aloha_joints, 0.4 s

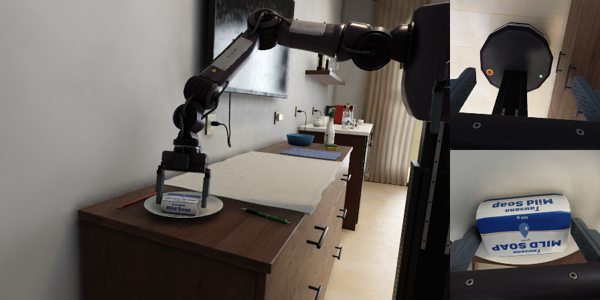R joints -19 104 -29 83 -27 23 77, 381 -610 832, 26 9 -96, -32 95 0, 103. L joints 134 7 -105 121 -59 32 -153, 305 -38 1055, 0 0 -100, 0 -100 0, 110. Torso joints 738. Camera 1005 -196 1083, -89 -43 -16, -44 90 5
[2.332, 0.125, -1.833, 2.107, -1.024, 0.564, -2.671, 1.00, -0.330, 1.820, -0.499, 1.452, -0.468, 0.399, 1.346, 0.94, 0.738]

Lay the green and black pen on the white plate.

[2.332, 0.125, -1.833, 2.107, -1.024, 0.564, -2.672, 1.00, -0.327, 1.822, -0.500, 1.457, -0.468, 0.397, 1.349, 0.95, 0.738]
